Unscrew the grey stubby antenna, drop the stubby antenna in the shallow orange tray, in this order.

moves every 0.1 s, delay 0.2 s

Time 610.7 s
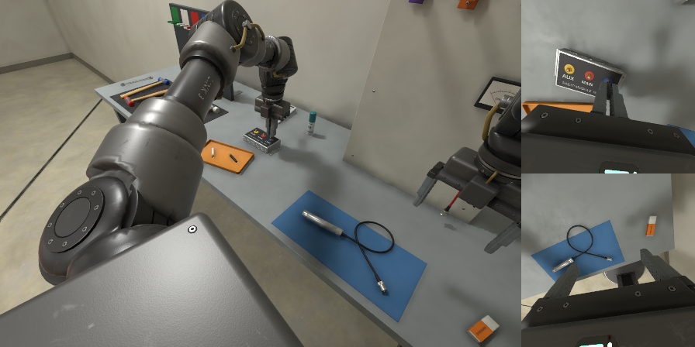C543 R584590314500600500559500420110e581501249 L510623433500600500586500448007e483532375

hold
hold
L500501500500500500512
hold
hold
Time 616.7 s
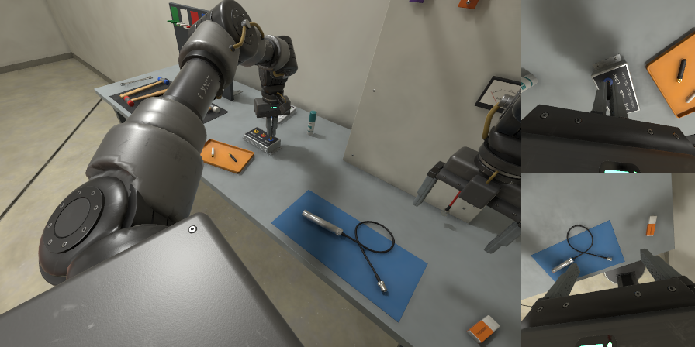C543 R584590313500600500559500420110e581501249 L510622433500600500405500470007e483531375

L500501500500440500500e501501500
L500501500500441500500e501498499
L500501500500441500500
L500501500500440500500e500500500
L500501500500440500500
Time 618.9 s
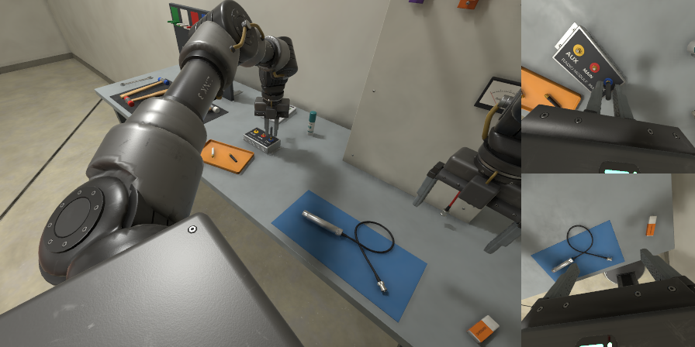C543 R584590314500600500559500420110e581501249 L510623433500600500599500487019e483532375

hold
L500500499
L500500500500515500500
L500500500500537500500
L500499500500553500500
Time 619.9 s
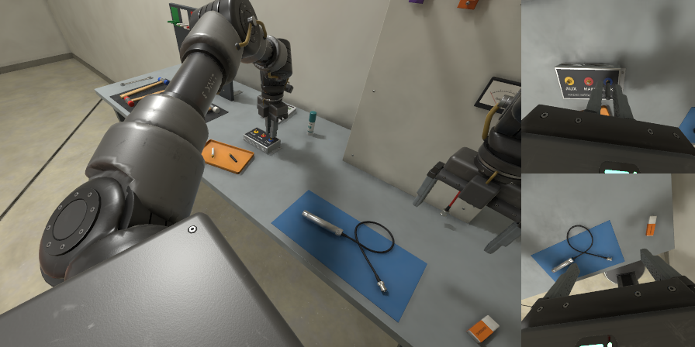C543 R584590314500600500559500420110e581501249 L510623433500600500546500411019e485528374

L501500499500560500500
L500499500500560500500
L500499500500559500500
L500500500500559500500
L500500500500560500500e503499498
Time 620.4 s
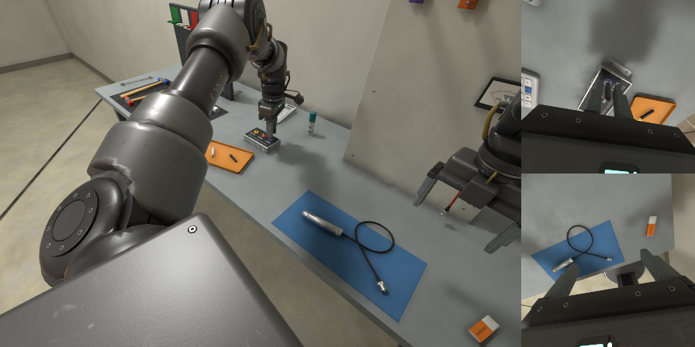C543 R584590314500600500559500420110e581501249 L510623433500600500447500415019e489525372

L500500500500559500500
L500500500500558499500e497499500
L500500499500560500500e497499500
L500499499500559500500
L500500500500559500500e501500499
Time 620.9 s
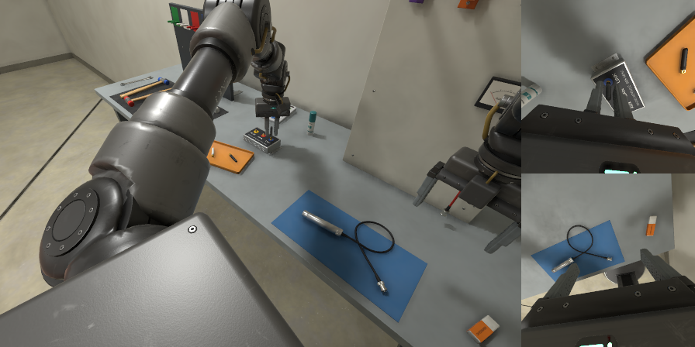C543 R584590314500600500559500420110e581501249 L510623433500600500400500504019e491525371

L500500500500559500500e499500500
L500500500500560500500
L500499500500560500500e501499499
L500499499500560500500e498499500
L500499499500560500500
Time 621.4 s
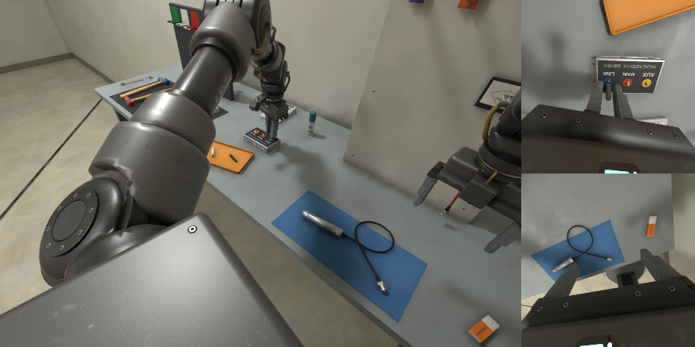C543 R584590313500600500559500420110e581501249 L510623433500600500453500588019e491524371

L500500500500559500500e499501501
L500500500500545500500
L500500500500523500500
hold
L500500500500501500481
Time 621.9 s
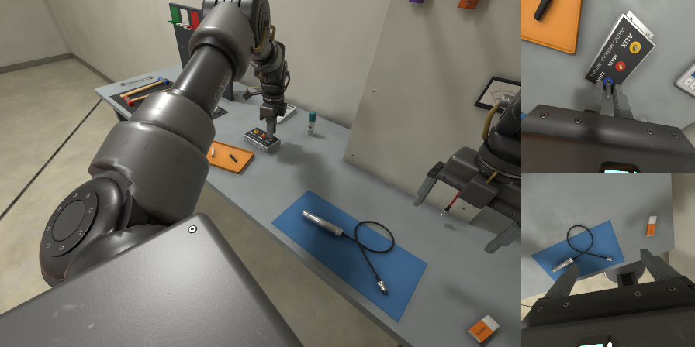C543 R584590314500600500559500420110e581501249 L510623433500600500538500593019e490524371

hold
hold
hold
L500499499500499500500
L500499499500485500500
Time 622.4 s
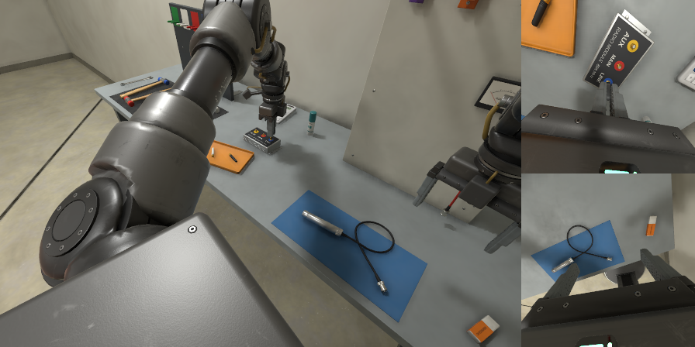C543 R584590313500600500559500420110e581501249 L510623433500600500543500590008e491524371

L500499500500463500500
L500499500500446500500
L500499500500441500500
L500499499500440500500
L500499499500441500500
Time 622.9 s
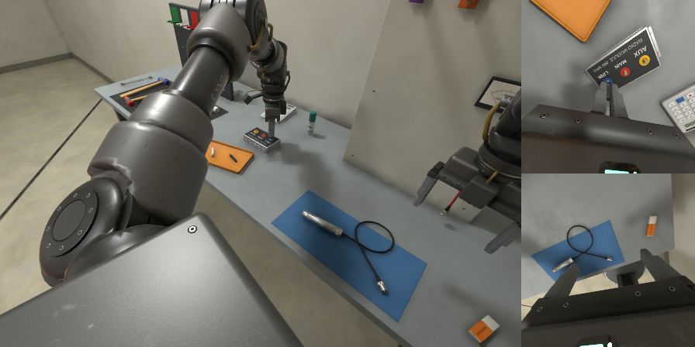C543 R584590313500600500559500420110e581501249 L510623433500600500502500600007e489525372

L500499499500440500500
L500500499500441500500
L500500499500440500500
L500500499500440500500
L500500499500440500500
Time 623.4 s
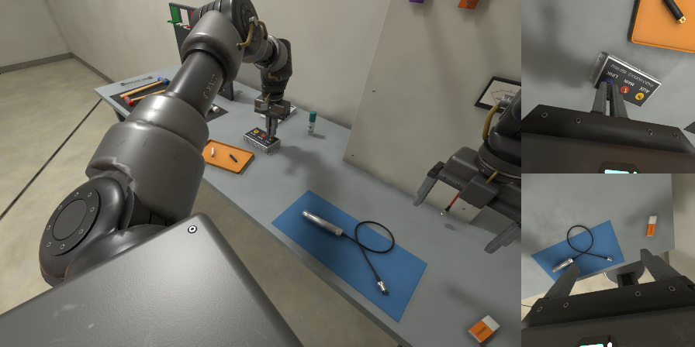C543 R584590313500600500559500420110e581501249 L510623433500600500409500542007e485528373

L500500499500441500500
L500500499500442500500e498506502
L500500499500441500500e500503501
L500499499500441500500e500500500
L500499499500441500500e501500500
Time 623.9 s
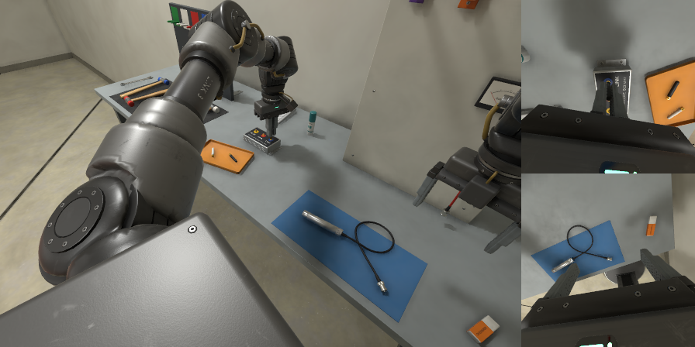C543 R584590313500600500559500420110e581501249 L510623433500600500418500443007e483532375

L500499499500440500500e501500500
L500498499500440500500e501500500
L500498499500441500500e501500500
L500497499500440500500e501500500
L500497499500440500500e501497499
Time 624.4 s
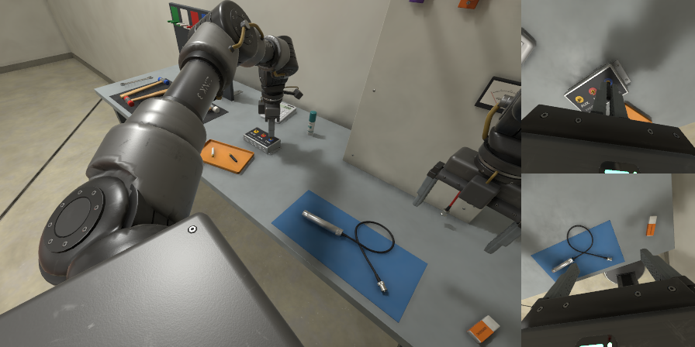C543 R584590313500600500559500420110e581501249 L510623432500600500508500400007e483532375

L500496499500440500500
L500496499500440500500e501499500
L499499500500440500500e501500500
L499500501500455500500
L500500500500478500500
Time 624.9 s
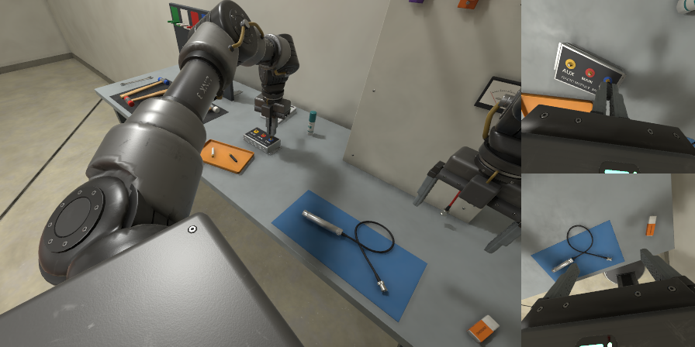C543 R584590314500600500559500420110e581501249 L510622432500600500591500458007e483532375

hold
L500499499500499500500
hold
hold
L500496500
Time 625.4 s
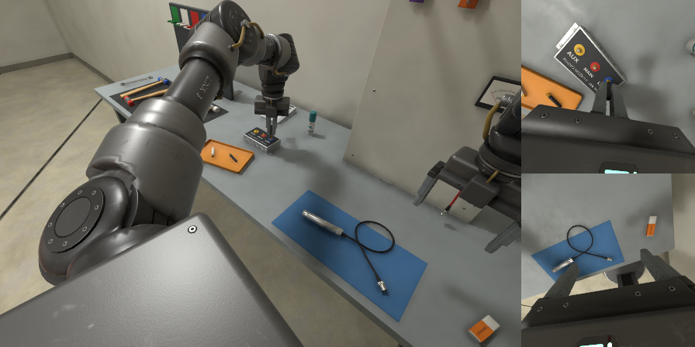C543 R584590314500600500559500420110e581501249 L510621432500600500599500487007e483532375

L500492500
L500488500
L499486499499499500500
L493486495493492498500
L484489491487484497500
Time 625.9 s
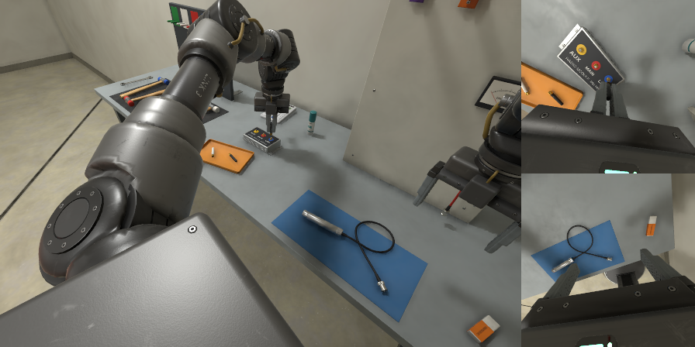C543 R584590313500600500559500420110e581501249 L510618433500600500599500487007e483530375

L472493484484480496500
L463496477483479496500
L456499472483480495500
L453503469482479495500
L454510469483480496500
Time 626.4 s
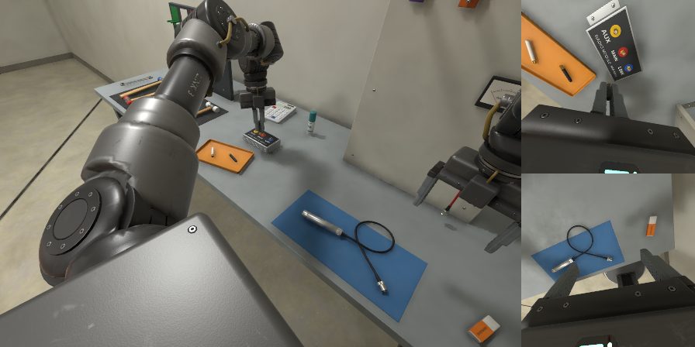C543 R584590313500600500559500420110e581501249 L497614425509597478598494517007e477531376

L456515471483480496500
L462519475482479496500
L471521481483480496500
L481520487489487498500
L489515493495494499500
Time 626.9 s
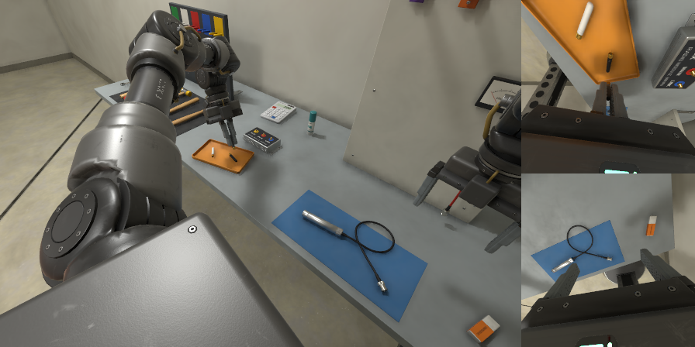C543 R584590313500600500559500420110e581501249 L476620412529586457585497552007e454536377

L496508497
hold
hold
hold
L500504499e495498499
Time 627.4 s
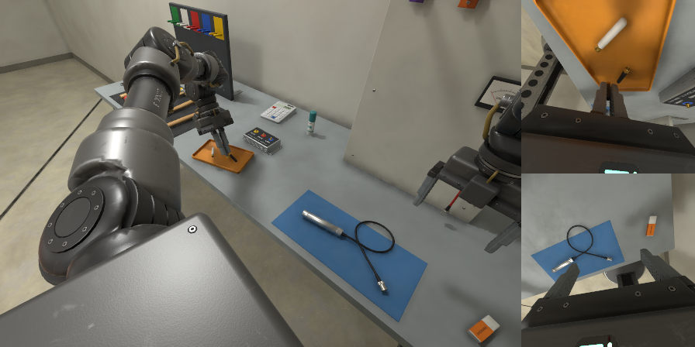C543 R584590314500600500559500420110e581501249 L472626409534582454581500559007e450543377

L500509499e494501500
L499510499e495503500
L499508499500499500517e496503499
L500504500e496501500
hold
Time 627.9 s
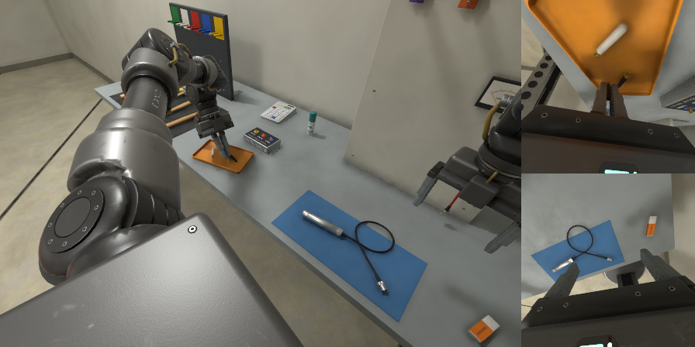C543 R584590313500600500559500420110e581501249 L472629409534582454581500559007e448543377

hold
hold
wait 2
L500499500
L500497500500500500506
L500491500
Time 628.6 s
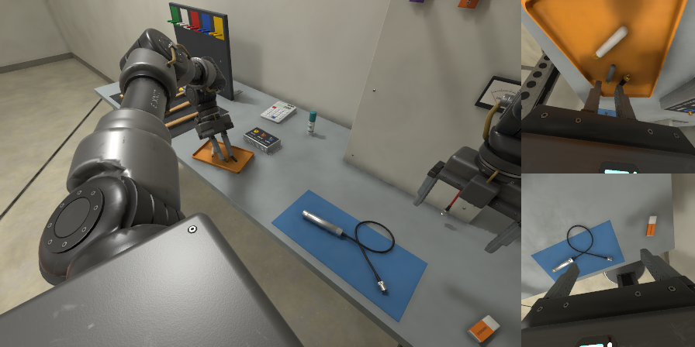C543 R584590313500600500559500420110e581501249 L472630409534582454580500560024e447543377

L499484500500500500535
L499473501
L498463502500501500540
L499454503500501500540
L499451503500500500537
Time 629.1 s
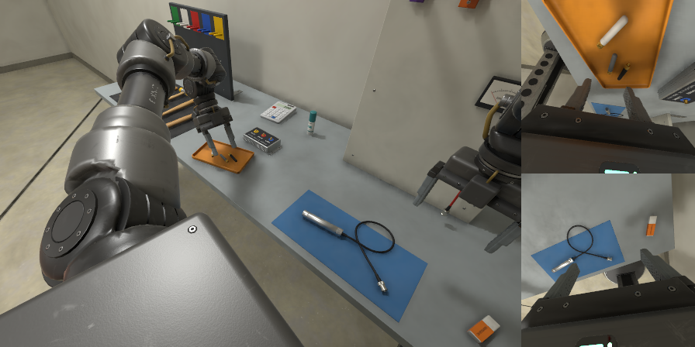C543 R584590313500600500559500420110e581501249 L472621409534582454580500560066e448539377

L499459502
L498471501
L499485500
L500495500
hold
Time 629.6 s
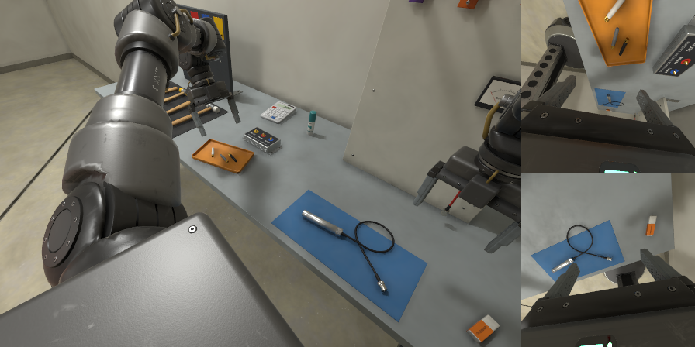C543 R584590314500600500559500420110e581501249 L471602411534582454580500560110e453527375

hold
hold
hold
hold
hold
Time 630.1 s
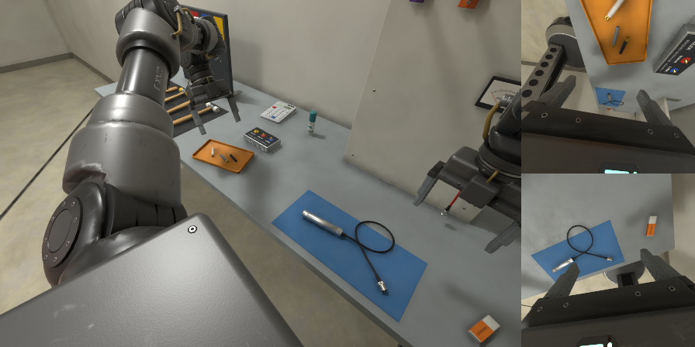C543 R584590314500600500559500420110e581501249 L471602411534582454580500560110e453526375

hold
hold
hold
hold
hold
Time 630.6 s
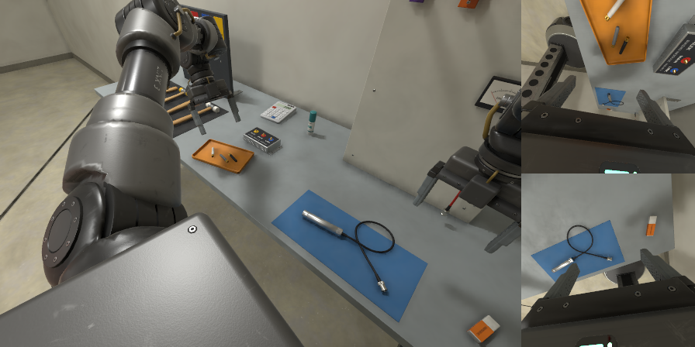C543 R584590313500600500559500420110e581501249 L471602411534582454580500560110e453526375

done
